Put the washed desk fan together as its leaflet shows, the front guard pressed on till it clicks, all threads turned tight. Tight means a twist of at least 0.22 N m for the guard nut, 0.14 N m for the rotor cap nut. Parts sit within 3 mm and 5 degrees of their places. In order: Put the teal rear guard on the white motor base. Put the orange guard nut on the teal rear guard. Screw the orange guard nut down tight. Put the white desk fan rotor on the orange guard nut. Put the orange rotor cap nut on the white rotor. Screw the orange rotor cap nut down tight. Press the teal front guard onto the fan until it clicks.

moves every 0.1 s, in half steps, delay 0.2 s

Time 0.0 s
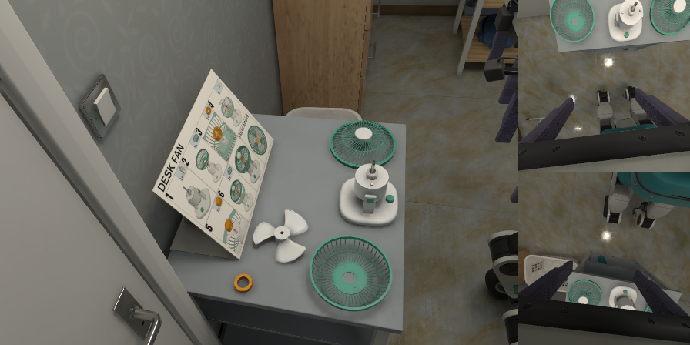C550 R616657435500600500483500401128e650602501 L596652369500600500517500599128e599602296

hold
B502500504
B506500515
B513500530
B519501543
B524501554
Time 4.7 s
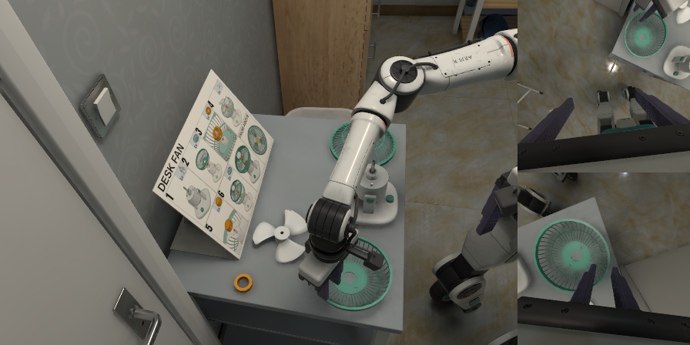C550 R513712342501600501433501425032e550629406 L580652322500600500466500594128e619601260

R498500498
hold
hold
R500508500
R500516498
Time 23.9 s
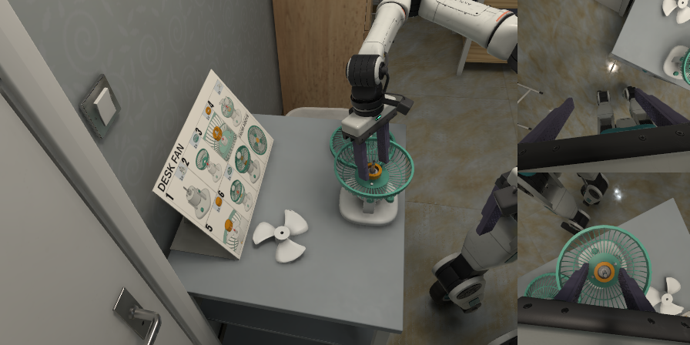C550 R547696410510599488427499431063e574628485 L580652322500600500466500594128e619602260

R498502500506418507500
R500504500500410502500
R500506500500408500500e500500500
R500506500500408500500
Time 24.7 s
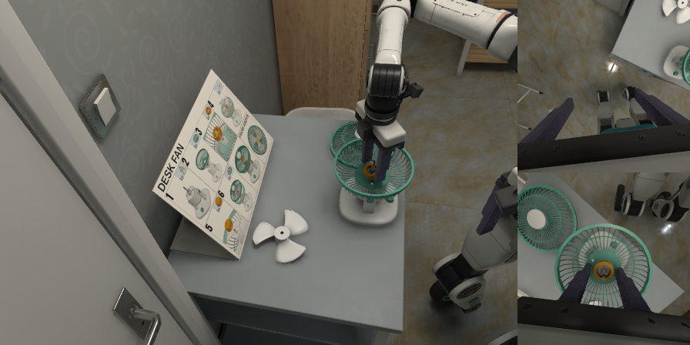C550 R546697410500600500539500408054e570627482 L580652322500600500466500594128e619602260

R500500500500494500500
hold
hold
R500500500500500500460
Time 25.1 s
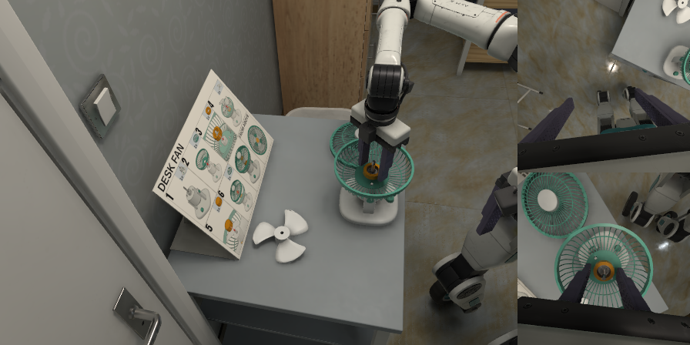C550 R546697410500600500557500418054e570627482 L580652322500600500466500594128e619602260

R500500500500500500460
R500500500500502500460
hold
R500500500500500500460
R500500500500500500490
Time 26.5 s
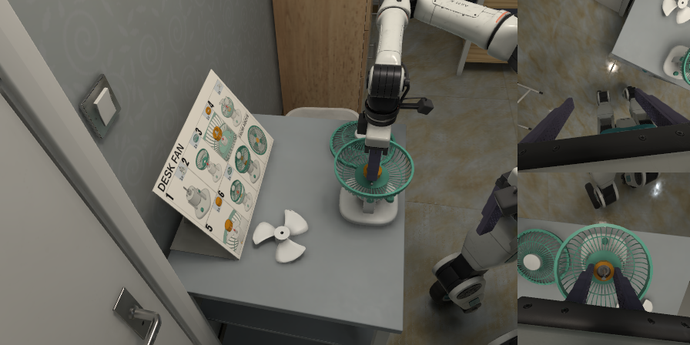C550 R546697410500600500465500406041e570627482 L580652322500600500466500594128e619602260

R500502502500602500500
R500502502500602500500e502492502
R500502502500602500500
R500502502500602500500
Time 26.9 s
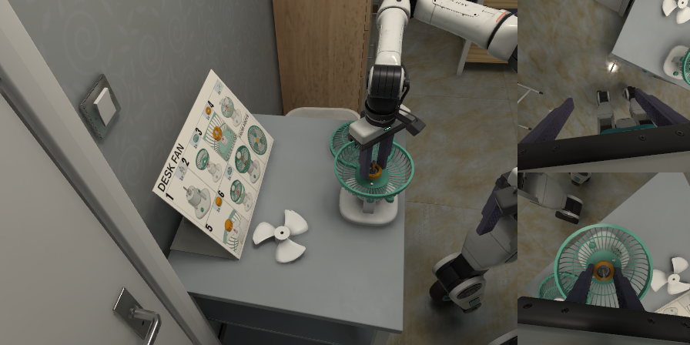C550 R546697410500600500409500458041e570627481 L580652322500600500466500594128e619601260

R500502502500600500500
R500502502500600500500
R500502502500602500500
R502502502500602500500e500496498
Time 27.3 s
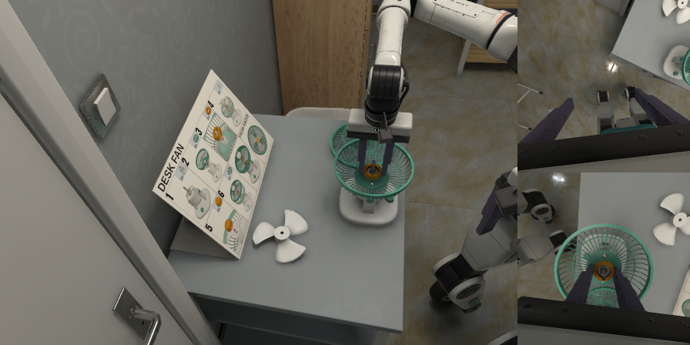C550 R546697410500600500406500533041e570626481 L580652322500600500466500594128e619602260

R502502502500602500500
R502502502500600500500
R502502502500600500500
R502502502500602498500e500496498
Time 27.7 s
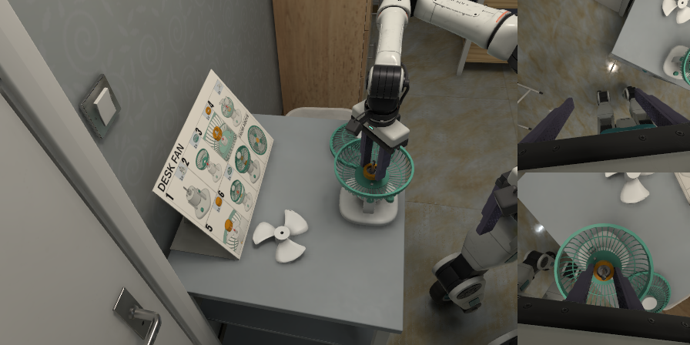C550 R546697410500600500457500590041e570626481 L580652322500600500466500594128e619602260

R502502502500602498500
R502502502500600500500
R502502502500600500500
R502502500500602500500e500498500
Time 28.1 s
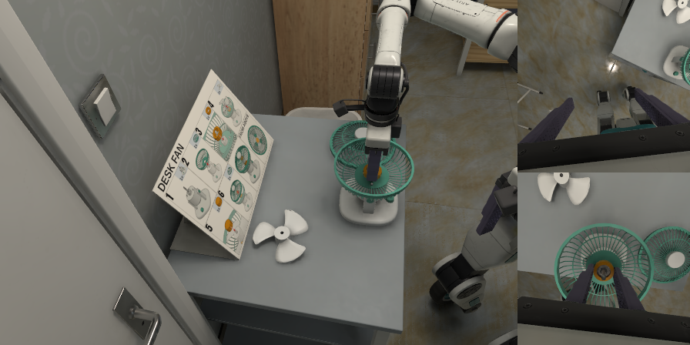C550 R546697410500600500532500595041e570626481 L580652322500600500466500594128e619601260

R502502500500602500500
R502502500500584500500
R502502500500546500500
hold
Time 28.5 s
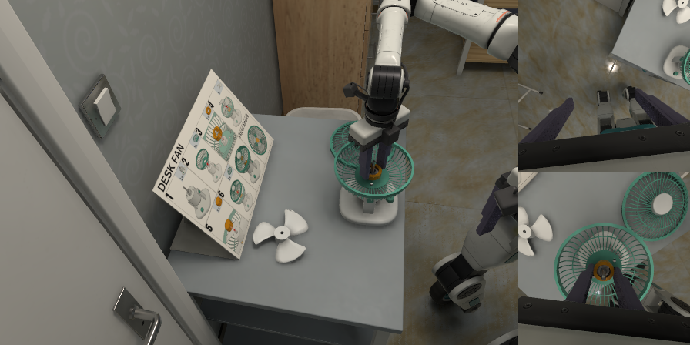C550 R546698410500600501589500545041e570626481 L580652322500600500466500594128e619602260

hold
R502502500498498500511
hold
hold
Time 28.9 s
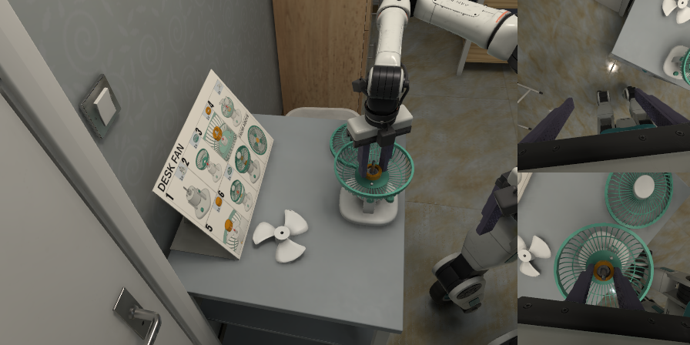C550 R546698410500600501597500526041e570626481 L580652322500600500466500594128e619602260

R500500500
R498498500500496500500
R498500500500464500500e500492498
R500500500500422500500
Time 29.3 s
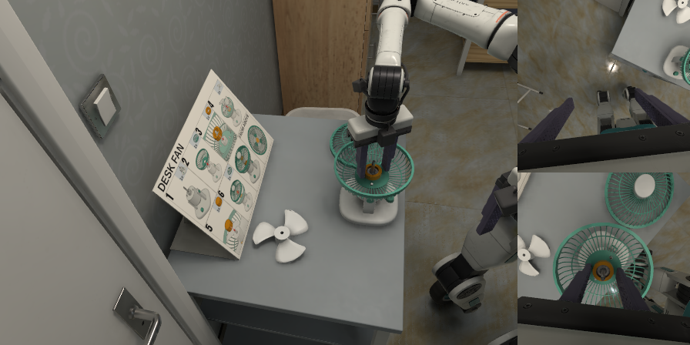C550 R547698410500600500596500526052e570626482 L580652322500600500466500594128e619602260

R500500500500402500500
R500500500500396500500
R500500500500396500500
R500500500500396500500e500498500
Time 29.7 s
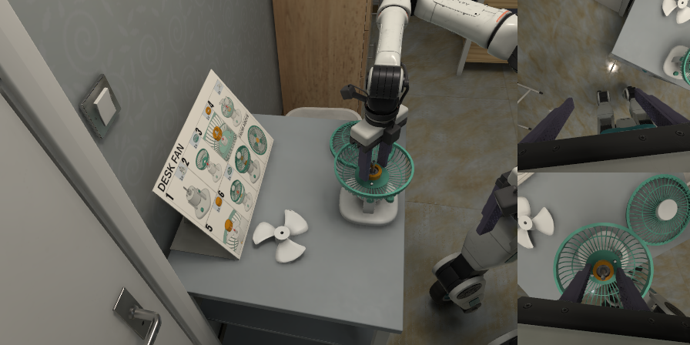C550 R546698410500600500573500569052e570626481 L580652322500600500466500594128e619602260

R500500500500396500500
R500500500500396500500
R500500500500396500500
R500500500498396500500e502496500
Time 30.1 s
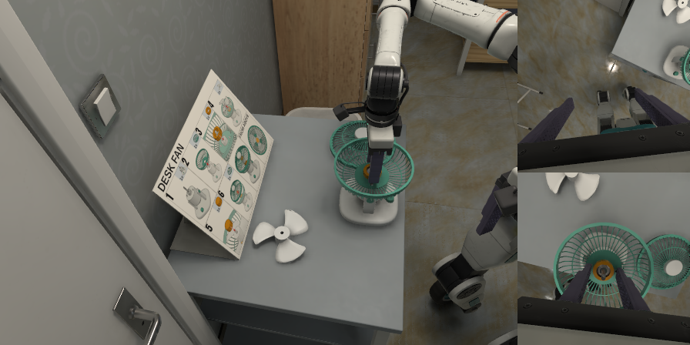C550 R546698410500600500501500600052e570626481 L580652322500600500466500594128e619602260

R500500500498396500500
R500500500500396500500
R500500500500396500500
R500500500500396500500
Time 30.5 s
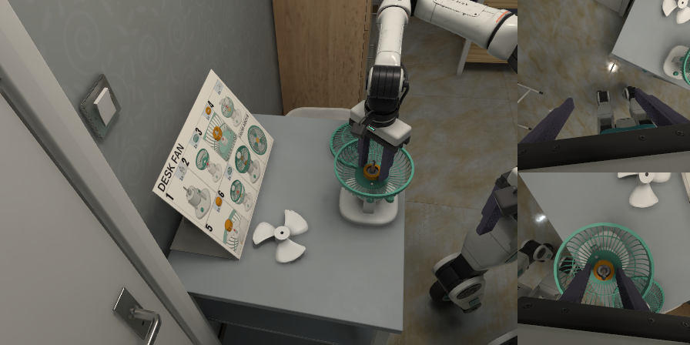C550 R546698410500600500429500570052e570626482 L580652322500600500466500594128e619602260

R500500500500396500500e500498500
R500500500500396500500
R500500500500396500500
R500502500500396500500
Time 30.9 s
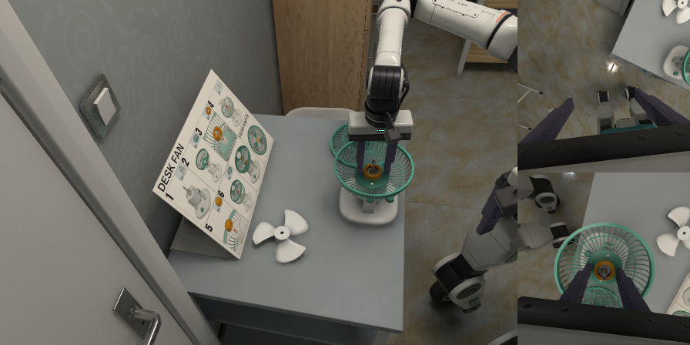C550 R546698410500600500400500498052e570626482 L580652322500600500466500594128e619602260

R500500500500396500500e500496498
R500500500500396500500
R500498500500396500500
R500500500500396500500
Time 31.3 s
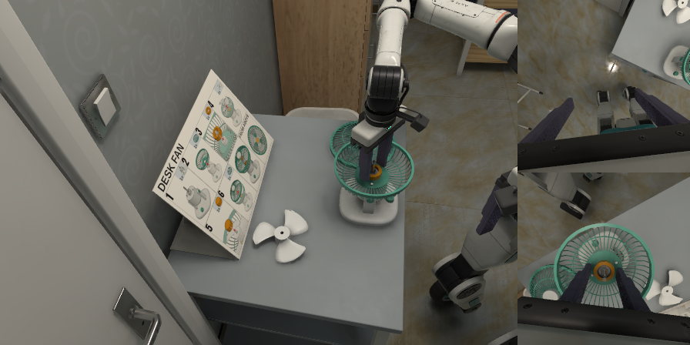C550 R546698411500600500432500427052e570627482 L580652322500600500466500594128e619602260

R500500500500396500500
R500500500500396500500e500496500
R500500500500396500500
R500500500500398500500
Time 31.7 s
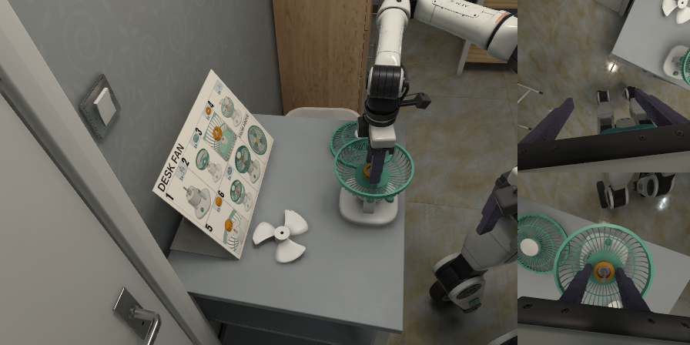C550 R546698410500600500505500400052e570627482 L580652322500600500466500594128e619602260

R500500500500432500500
R500500500500474502500
hold
R500500500500502500460
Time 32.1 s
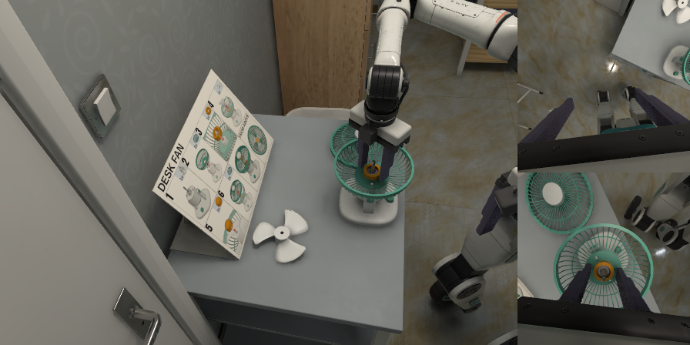C550 R546698410500600500568499426052e570627482 L580652322500600500466500594128e619602260

R500500500500502500460
R500500500500500500460
hold
R500500500500500500460
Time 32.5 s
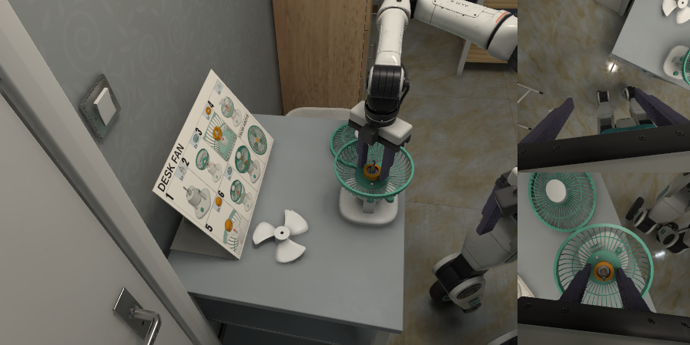C550 R546698410500600500569500427052e570627482 L580652322500600500466500594128e619602260

R500500500500500500490
R500500500500504500490
R500502500500536500490
R500502500500576500500
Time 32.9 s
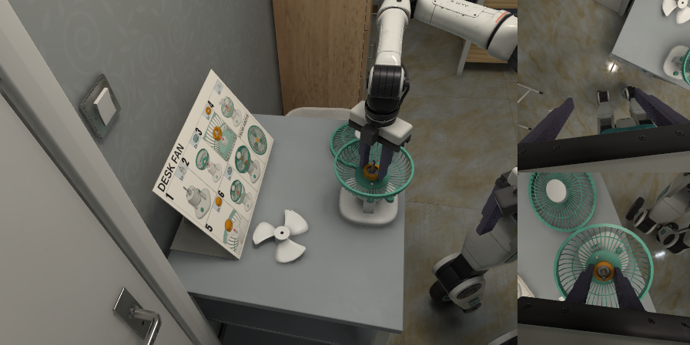C550 R546698410500600500569500428042e570627482 L580652322500600500466500594128e619602260

R500502500500598500500e500492498
R500502500500604498500
R500502500500604498500
R500502500500604500500
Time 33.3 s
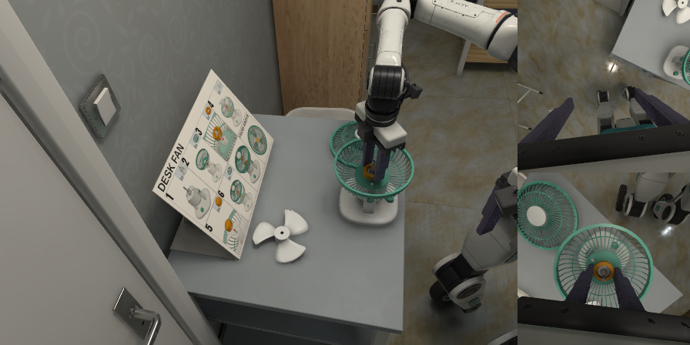C550 R546698410500600500527500404042e570627482 L580652322500600500466500594128e619602260

R500502502500604500500
R498502502500602500500
R500502502500602500500e500496498
R500502502500604500500
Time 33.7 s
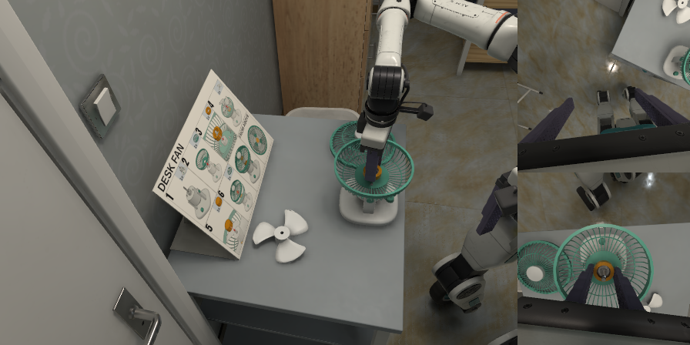C550 R546698410500600500450500414042e570627482 L580652322500600500466500594128e619602260

R500502502500604500500
R500502502500604500500
R500502502500604500500e503494503
R501502504500604500500
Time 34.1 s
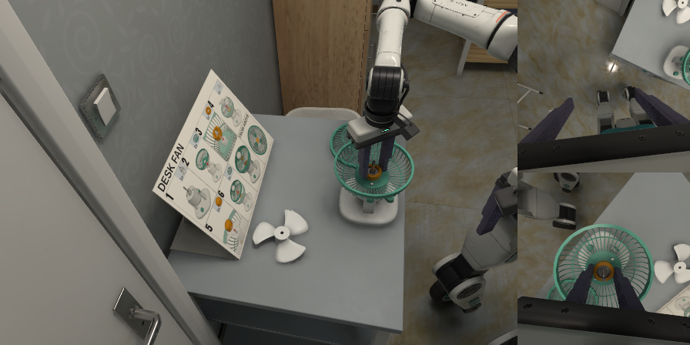C550 R546698410500600500403500475042e570627481 L580652322500600500466500594128e619601260

R501502504500604500500
R503502503500604500500
R502502502502604500500
R502502502502602498500e497494497
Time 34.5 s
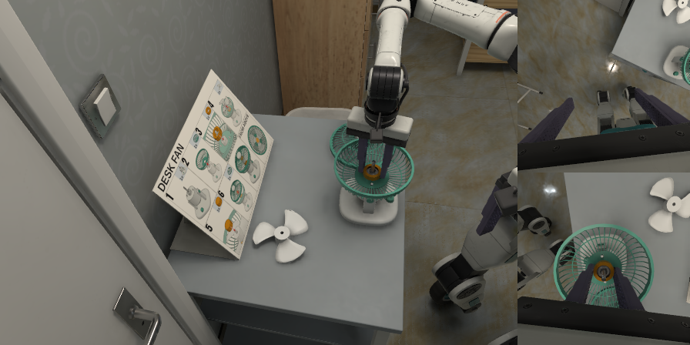C550 R546698410500600500414500552042e570626482 L580652322500600500466500594128e619602260

R502502502500602498500
R502502502500604500500
R502502502500604500500
R502502502500604498500e500498498
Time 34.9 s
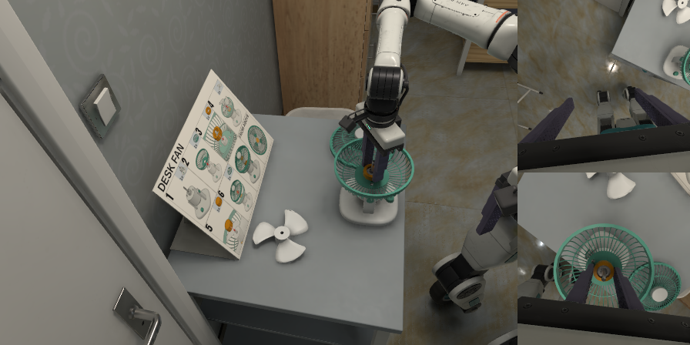C550 R546698410500600500477500597042e570626481 L580652322500600500466500594128e619602260

R502502502500604498500
R502502502500604500500
R502502500500604500500e500496500
R502502500500600500500
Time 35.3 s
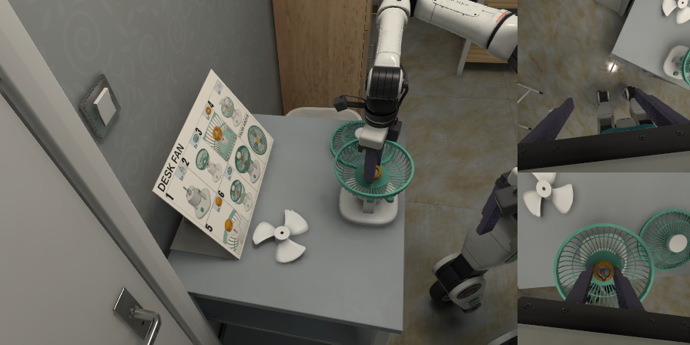C550 R546698410500600500553500585042e570626481 L580652322500600500466500594128e619602260

R502502500500566500500
R502502500500526500500
hold
hold
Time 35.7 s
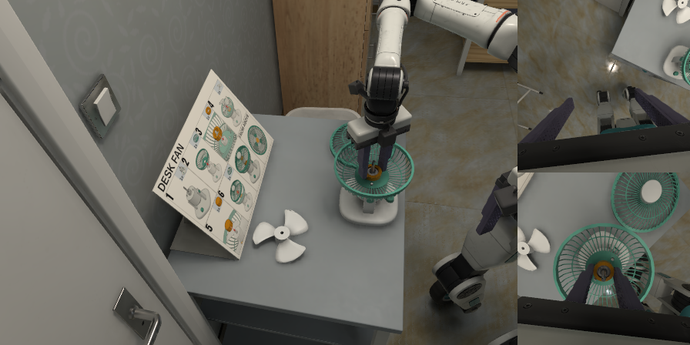C550 R546698410500600500595500532042e570626481 L580652322500600500466500594128e619601260

R502502500500498500511
hold
hold
hold
hold
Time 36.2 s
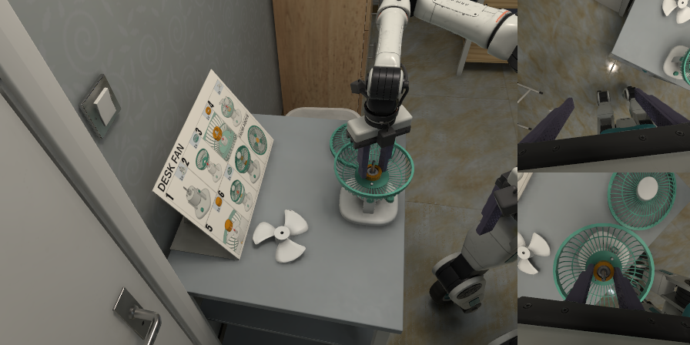C550 R546698410500600501595500530042e570626481 L580652322500600500466500594128e619602260

hold
R500500500498498500500
R500500500500464500500
R498500500500422500500
R498500498500402500500
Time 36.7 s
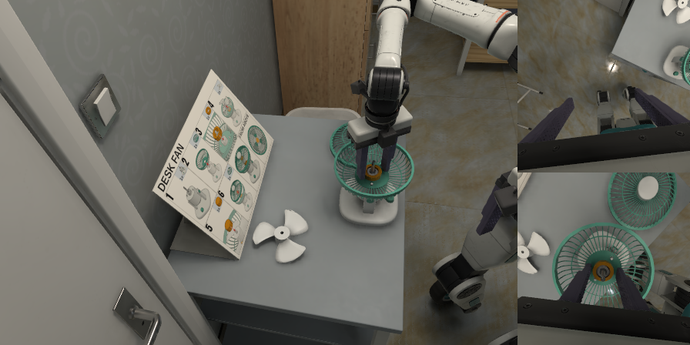C550 R547699410500600500595500531053e570626482 L580652322500600500466500594128e619601260

R500500500500398500500e500496498
R500500500500396500500
R500498500500396500500
R500500500500398500500
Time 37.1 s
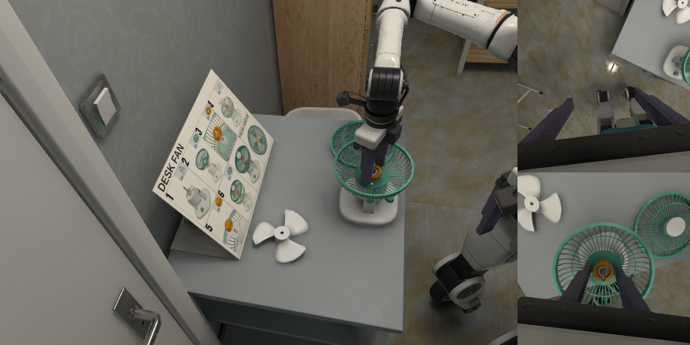C550 R546699410500600500555500584053e570626481 L580652322500600500466500594128e619602260

R500500500500398500500e500498500
R500500500500396500500
R500500500500396500500
R500500500500398500500
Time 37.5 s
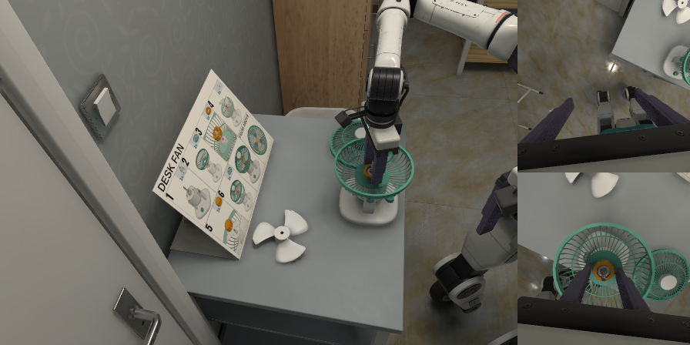C550 R546699410500600500479500598053e570626481 L580652322500600500466500594128e619601260

R500500500500398500500e503496503
R500500500500396500500
R500500500500396500500
R500500500500396498500
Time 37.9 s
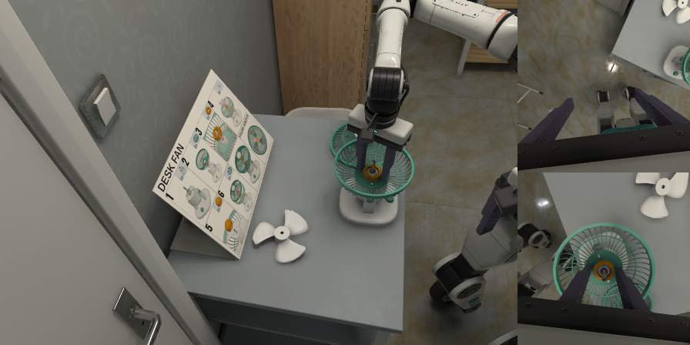C550 R546699410500600500415500553053e570626481 L580652322500600500466500594128e619602260

R500500500500396500500
R500500500500398500500e500494498
R500500500500398500500
R500500500500396500500
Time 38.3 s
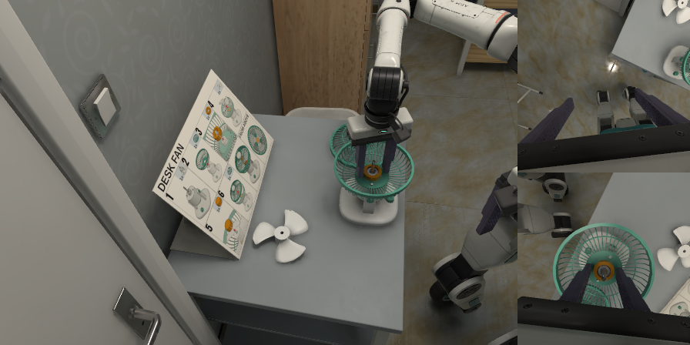C550 R546699410500600500403500476053e570627482 L580652322500600500466500594128e619602260

R500500502500396500500
R500500500500398500500
R500500500500398500500
R500500500500396500500e500494498
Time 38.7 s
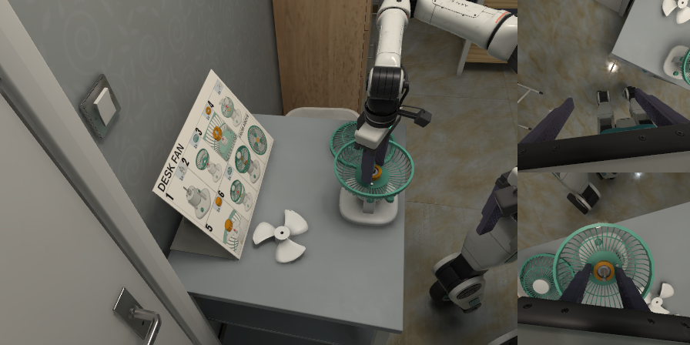C550 R546698410500600500449500414053e570627482 L580652322500600500466500594128e619602260

R500502500502396500500
R500500498500396500500
R500500500500400500500
R500500502500434500500
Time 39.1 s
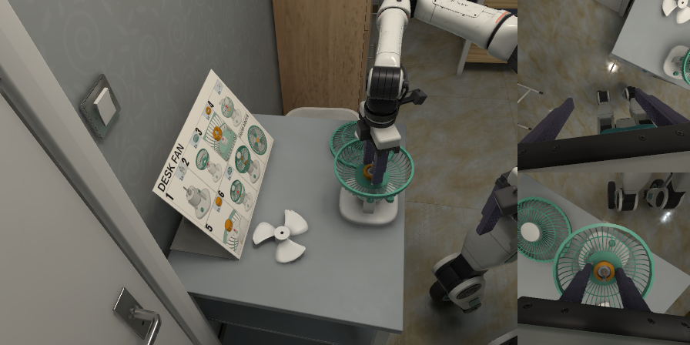C550 R546699410500600500525500403053e570627482 L580652322500600500466500594128e619602260

R500500500500474500500
hold
R500500500500500500460
R500500500500502500460
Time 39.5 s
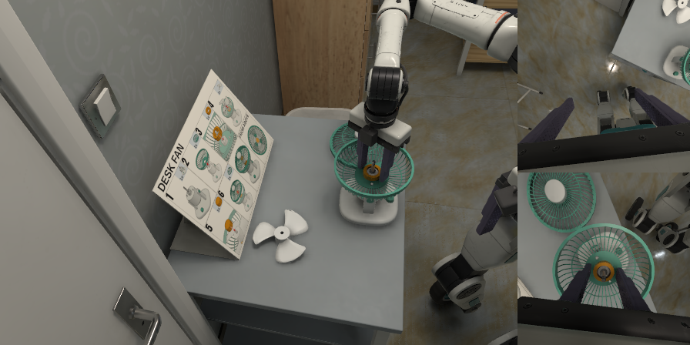C550 R546699410500600500569500427053e570628482 L580652322500600500466500594128e619602260

R500500500500502500460
hold
R500500500500500500460
R500500500500500500490
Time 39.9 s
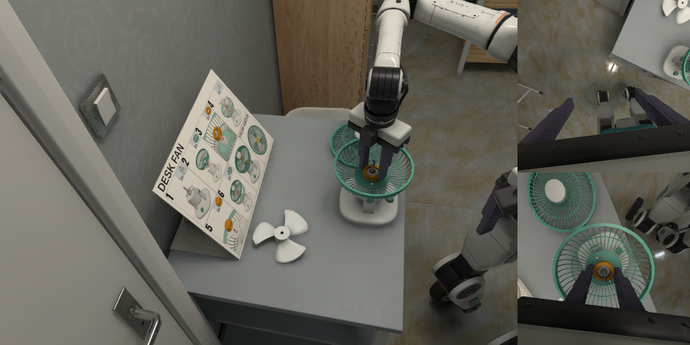C550 R546699410500600500568500427042e570628482 L580652322500600500466500594128e619602260

R500500500500502500490
R500500500500536500490
R500502500500578500500e500494498
R500502500500598500500
R500502500500602500500
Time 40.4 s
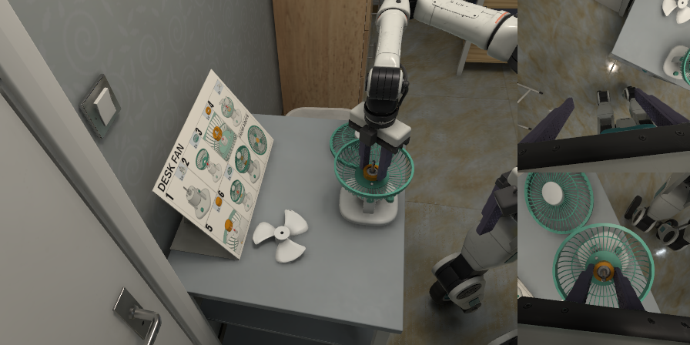C550 R546699410500600500560500420042e570628482 L580652322500600500466500594128e619602260

R500502500500604500500
R500502500500604500500
R500502502500602500500e500498498
R500502502500602500500
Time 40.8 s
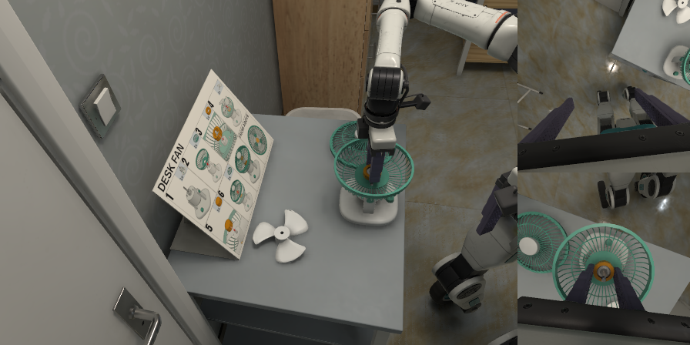C550 R546699410500600500487500401042e570627482 L580652322500600500466500594128e619602260

R500502502500604500500
R500502502500604500500e499496496
R500502502500604500500
R500502502500604500500
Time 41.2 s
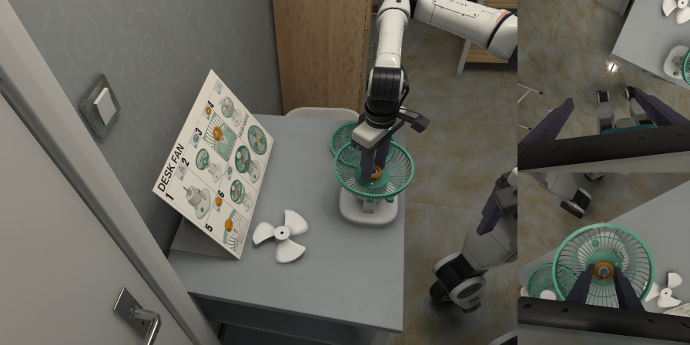C550 R546699410500600500420500440042e570627482 L580652322500600500466500594128e619601260

R500502502500604500500
R500502502500604500500
R500502502500604500500e500496498
R502502502500602500500
